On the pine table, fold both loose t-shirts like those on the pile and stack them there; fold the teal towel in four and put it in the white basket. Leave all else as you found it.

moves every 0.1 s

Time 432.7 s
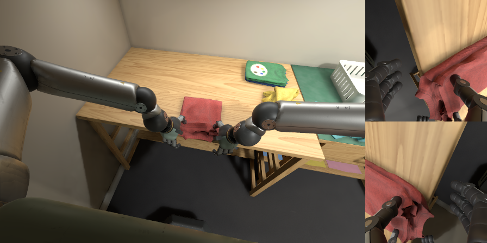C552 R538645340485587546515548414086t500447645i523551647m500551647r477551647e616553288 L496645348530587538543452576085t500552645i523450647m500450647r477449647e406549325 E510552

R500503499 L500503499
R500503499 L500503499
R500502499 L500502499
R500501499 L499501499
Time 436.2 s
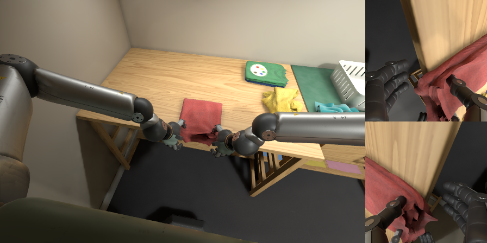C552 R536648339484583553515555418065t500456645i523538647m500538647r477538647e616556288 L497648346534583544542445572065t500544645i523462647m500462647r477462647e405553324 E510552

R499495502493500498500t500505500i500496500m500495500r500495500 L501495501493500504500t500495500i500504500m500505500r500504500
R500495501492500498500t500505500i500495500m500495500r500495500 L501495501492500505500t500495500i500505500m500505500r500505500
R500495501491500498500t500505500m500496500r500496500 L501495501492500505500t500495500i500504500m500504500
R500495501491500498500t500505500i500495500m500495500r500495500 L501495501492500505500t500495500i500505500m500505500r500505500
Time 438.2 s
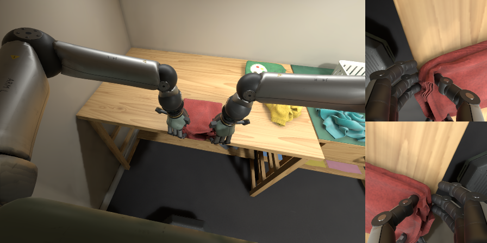C552 R535642344490597521517523404018t500479645i523530647m500515647r477515647e604546298 L499642350517597517549477584017t500520645i523475648m500485647r477486647e420542330 E510552

R500502503506500501500t500506500i500499500 L501502503505501497500t500495500i500503499r500504500
R500503503506500502500t500506500m500495500r500495500 L501502503505501497500t500495500i500503499m500505500r500505500
R500503503t500506499i500499499m500494499r500494499 L501502503504500498500t500494500i500502500m500506500r500506500
R500503503502499501500t500507499i500499500m500493499r500493499 Lt500494499i500502499m500507499r500506499
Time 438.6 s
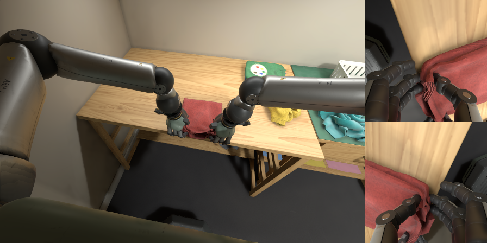C552 R535642345489596527516529406009t500484646i523533647m500511647r477510647e606546297 L500642351520595522548471583010t500516646i523472647m500489648r477490647e418543330 E510552

Rt500507499m500493499r500494499 Lt500493499i500502499m500507499r500506499
Rt500502499i500500501m500493499r500494499 Lt500498499i500502500m500508499r500506500
Rm500497499r500495500 Li500501500m500503499
Rr500495500 Li500501500r500505500
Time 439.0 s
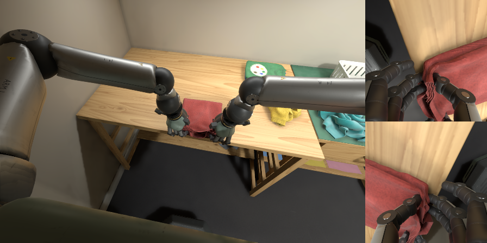C552 R535641345489596527517529406007t500485646i523535646m500509648r477506647e606546297 L500642351520595522548471583008t500516646i523471647m500491649r477495647e418543330 E510552

Rt500503499m500496499r500499500 Lt500493498i500502500m500506498r500502499
Rt500508497i500497500m500493497r500498498 Lt500488496i500505500m500509497r500503498
Rt500512495i500495499m500491496r500496497 Lt500484494i500507499m500511496r500505497
Rt500515494i500493500m500490496r500495497 Lr500505497
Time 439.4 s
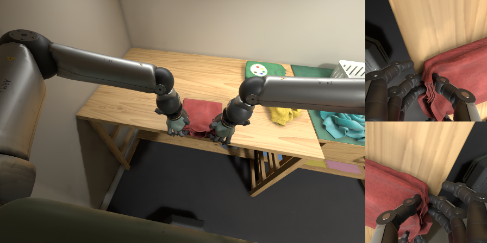C552 R535641345489596527517529406006t500485645i523535646m500508648r477503646e606546297 L500642351520595522548470583006t500515646i523470646m500491648r477497646e418543330 E510552

hold
hold
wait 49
R501494504504503502500 L501492505502497497500
R501484507506507504500 L501482508503494494500
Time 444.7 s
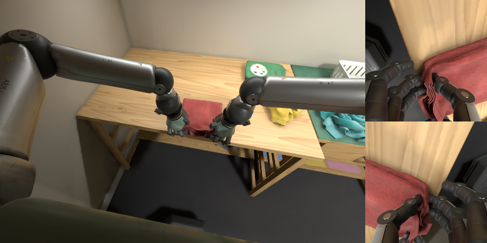C552 R535641345488595529514531406005t500487645i523537647m500509648r477503646e606546296 L500641352521595523545469584006t500514646i523469647m500490648r477498646e417543329 E510552

R501477508507508505500i500492499 L501475509504493493500
R501474508506508505500 L501474507504493494500t500488495m500511496r500503499
R501474507503507504500t500509497i500499500m500491497r500497500 L501474506502494496500t500492497i500499501m500509497r500501500
R501474509501506503500t500506498i500502500m500492497r500499500 L501474508500494497500t500493497
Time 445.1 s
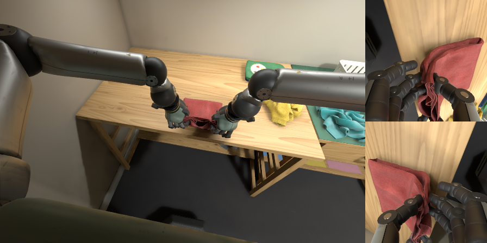C552 R536630349486592537501538407005t500487645i523529646m500510648r477503646e610542293 L500630355526592530534462586006t500514646i523476646m500490648r477498646e412539326 E510552

R501473511500505502500 L501473510498494498500e500484498
R501473512499506502500m500491497r500498499 L501473511498494498500t500492497
R501471513499506503500 L502471512498494498500
R502471512499506503500 L501471512498494498500
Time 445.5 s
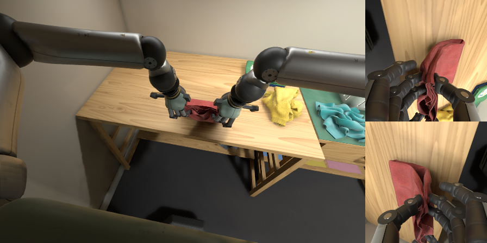C552 R536620353486592538492537407005t500487645i523531646m500510648r477503646e609537292 L501620360527592530526464590006t500514646i523475647m500490649r477498646e412533325 E510552

R502469511499506503500 L501469512498495498500
R500468510498507503500 L501468512498496499500
R498466509495507504500 L499466514498500501500
R495463509494506505500e488479503 L497463516498504502500
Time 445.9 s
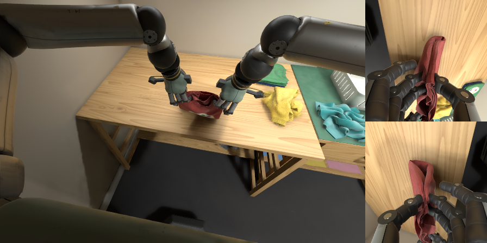C552 R537605359484592535480532407005t500487645i523531646m500510649r477503646e608531292 L501605366526592528520467592006t500514646i523475647m500490649r477498646e413527324 E510552

R492461509493506505500e483471503 L494461518498506503500
R489462508493506504500e479466502 L491462517498506503500
R487467506493506504500e477470502 L489467515498506503500e509479495
R485474504493507505500e479482504 L487474512499506504500e508476493
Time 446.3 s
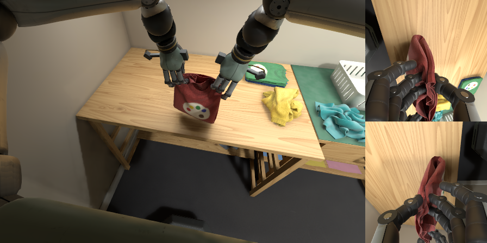C552 R532589363481594527470520407005t500487645i523531646m500510649r477503646e600518293 L498589374525594522530471591006t500514646i523475647m500490649r477498646e416518322 E510552

R482482501495510505500 L485481509501509504500e502482493
R478487497498512504500 L482487507502512503500e495490494
R472491492499514503500e483491504 L477492506503512503500
R465492488500514503500e479488504 L473492505504513503500
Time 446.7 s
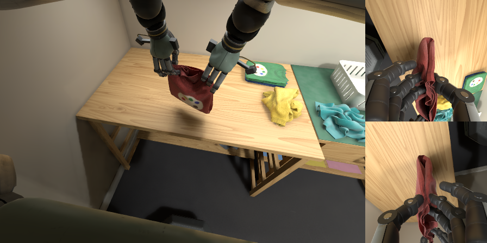C553 R522583362479594525453513413005t500487645i523531646m500510649r477503646e592513295 L490583378523595521546470584006t500514646i523475647m500490649r477498646e413512318 E510552

R462493486500514503500e477492506 L471493504503513503500
R460494486499514503500 L471494504503512503500
R462496488499513503500 L473496503503512503500
R464498489500513503500e473495506 L476497502503512503500
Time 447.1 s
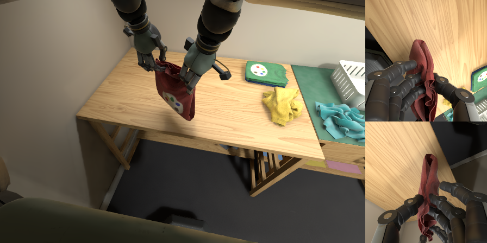C552 R505581357481594529435510425005t500487645i523531646m500509649r477503646e582511298 L477581381523595521562469572006t500514646i523475647m500490649r477498646e406511315 E510552

R467498490500513504500e472489502 L478498502504512503500
R469498490500512503500 L480498502504511502500
R471499491500511503500 L482499501504510502500
R472500492500511503500 L483500501504510502500
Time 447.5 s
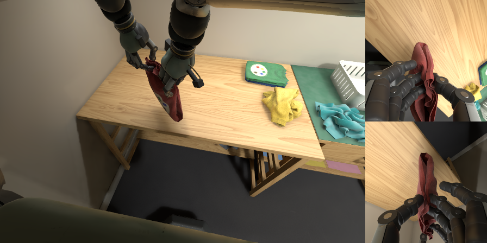C552 R491581354482593532422506438005t500487645i523531646m500509649r477503646e570508299 L468581382524594523574467558006t500514646i523475647m500490649r477498646e400512312 E510552

R473499493500512503500e471495500 L485500502504510502500
R474499493500511502500e470490497 L486499501504510501500
R474499493500510502500e470494498 L485498500504510501500
R475499494500510503500 L485499500503509501500
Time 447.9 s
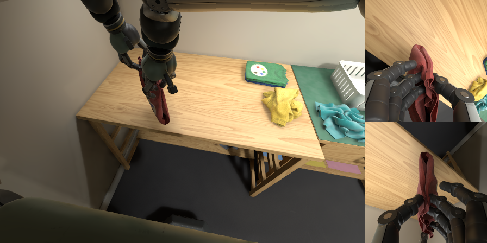C552 R478581351484593534412503452005t500487645i523531646m500509649r477503646e558505299 L461581383526593525583465544006t500514646i523475647m500490649r477498646e394513308 E510552

R476499495500510503500 L487500500503508501500
R478499495500509502500 L489499500503508501500
R486499496501506501500 L493498499502505501500
L498498499
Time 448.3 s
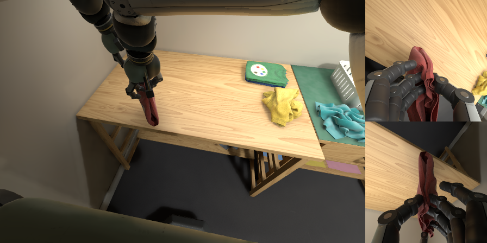C552 R469581350487592536407501464004t500487645i523531646m500509649r477503646e548506299 L456581384527593525587465534006t500514646i523475647m500490649r477498646e391514306 E510552

hold
hold
hold
hold
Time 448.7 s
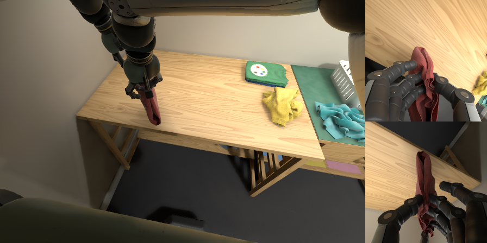C552 R469581350486592536407500464004t500487645i523531646m500509649r477503646e548506299 L456581384527593525588465533006t500514646i523475647m500490649r477498646e391514306 E510552

hold
L501498498
hold
hold
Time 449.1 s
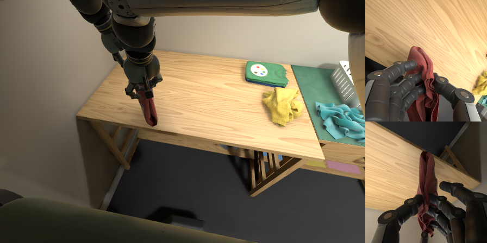C552 R469581350486592536407500464004t500487645i523531646m500509649r477503646e548506299 L456581384527593525588465534006t500514646i523475647m500490649r477498646e391514306 E510552

hold
hold
hold
hold
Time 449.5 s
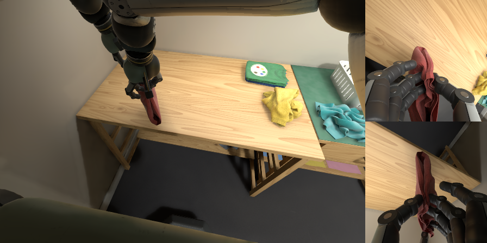C552 R469581350486592536407500464004t500487645i523531646m500509649r477503646e548506299 L456581384527593525588465534006t500514646i523475647m500490649r477498646e391514306 E510552

hold
hold
hold
hold
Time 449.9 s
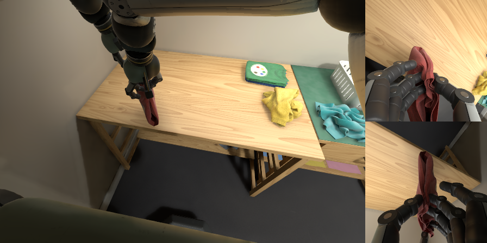C552 R469581350486592536407500464004t500487645i523531646m500509649r477503646e548506299 L456581384527593525588465534006t500514646i523475647m500490649r477498646e391514306 E510552

hold
hold
hold
hold
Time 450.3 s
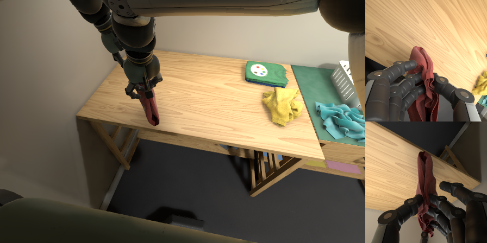C552 R469581350486592536407500464004t500487645i523531646m500509649r477503646e548506299 L456581384527593525588465534006t500514646i523475647m500490649r477498646e391514306 E510552

hold
hold
hold
hold
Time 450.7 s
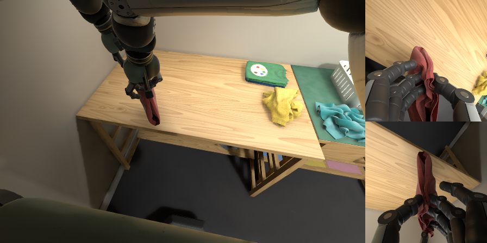C552 R469581350486592536407500464004t500487645i523531646m500509649r477503646e548506299 L456581384527593525588465534006t500514646i523475647m500490649r477498646e391514306 E510552

hold
hold
hold
hold
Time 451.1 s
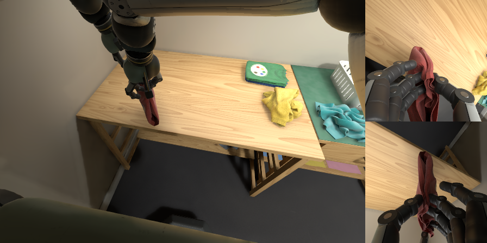C552 R469581350486592536407500464004t500487645i523531646m500509649r477503646e548506299 L456581384527593525588465534006t500514646i523475647m500490649r477498646e391514306 E510552

hold
hold
hold
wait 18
B502500499
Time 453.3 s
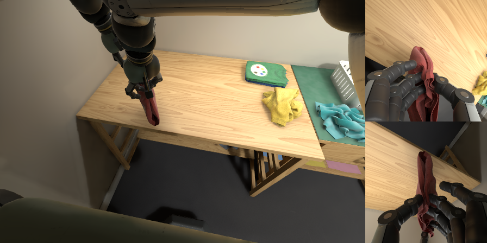C552 R469581350486592536407500464004t500487645i523531646m500509649r477503646e548506299 L456581384527593525588465534006t500514646i523475647m500490649r477498646e391514306 E510552

B506501495
B512502490
R502500501499500500500 B519503485
B526504480
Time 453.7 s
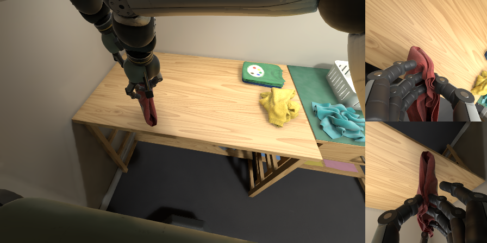C552 R470581350487592536407501464004t500487645i523531646m500509649r477503646e548506300 L456580384527593525588465533006t500514646i523475647m500490649r477498646e392514308 E510552

R501500501 B531505475
B536505471
B540506468
B545506464
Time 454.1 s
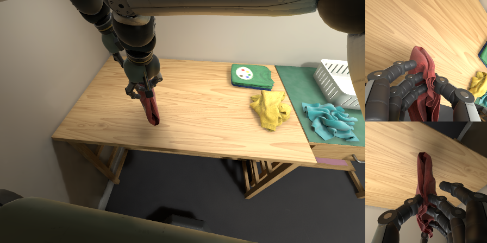C552 R470581350487592536407500464004t500487645i523531646m500509649r477503646e549506301 L456581384527593525588465534006t500514646i523475647m500490649r477498646e393514311 E510552

B548506461
B552507458
B555508456
B555507456
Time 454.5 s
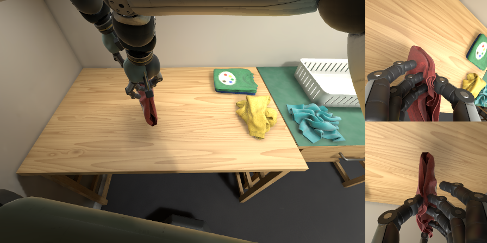C553 R470581350486592536407500464004t500487645i523531646m500509649r477503646e548506299 L456581384527593525588465534006t500514646i523475647m500490649r477498646e391514306 E510552

B558507454
B558507454
B557507455
B555507456
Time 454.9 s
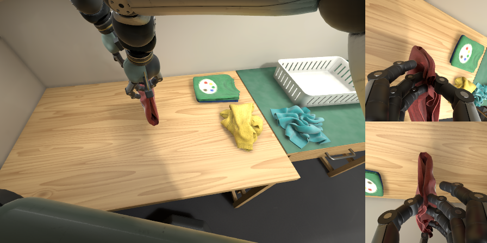C552 R470581350486592536407500464004t500487645i523531646m500509649r477503646e548506299 L456581384527593525588465534006t500513646i523475647m500490649r477498646e391514306 E510552

B553507457
B551507459
B548507462
B543506466
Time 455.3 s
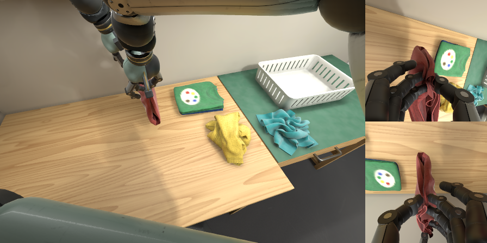C553 R469581349486592536407500464004t500487645i523531646m500509649r477503646e548506298 L456581384527593525588465534006t500513646i523475647m500490649r477498646e391514306 E510552

B539505468
L501498497 B534505472
B529504476
B523504481
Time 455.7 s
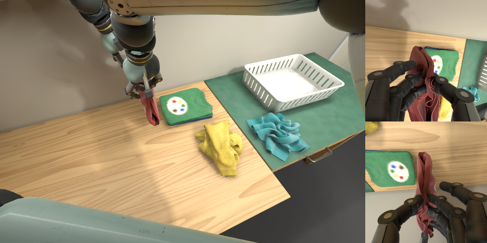C553 R469581349486592536407500464004t500487645i523531646m500509649r477503646e548506298 L456581383527593525588465534006t500513646i523475647m500490649r477498646e391514306 E510552

B517503486
B511502492
hold
hold
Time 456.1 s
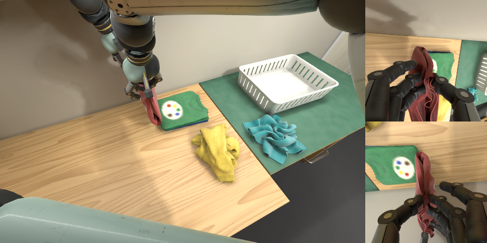C553 R469581349486592536407500464004t500487645i523531646m500509649r477503646e548505298 L456581383527593525588465534006t500513646i523475647m500490649r477498646e391514305 E510552

hold
hold
hold
hold
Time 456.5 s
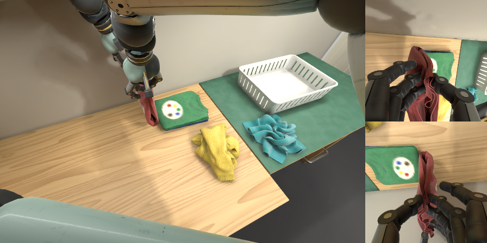C552 R469581350486592536407500464004t500487645i523531646m500509649r477503646e548506299 L456581384527593525588465534006t500513646i523475647m500490649r477498646e391514307 E510552

hold
hold
hold
hold
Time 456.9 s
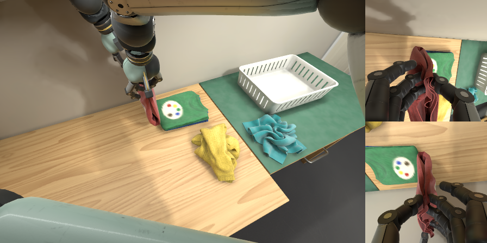C552 R469581350486592536407500464004t500487645i523531646m500509649r477503646e548506299 L456581384527593525588465534006t500513646i523475647m500490649r477498646e391514306 E510552

hold
hold
hold
hold
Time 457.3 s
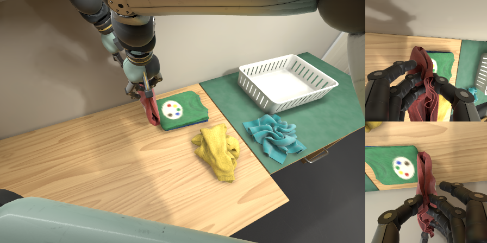C552 R469581350486592536407500464004t500487645i523531646m500509649r477503646e548506299 L456581384527593525588465534006t500513646i523475647m500490649r477498646e391514306 E510552

hold
hold
hold
hold
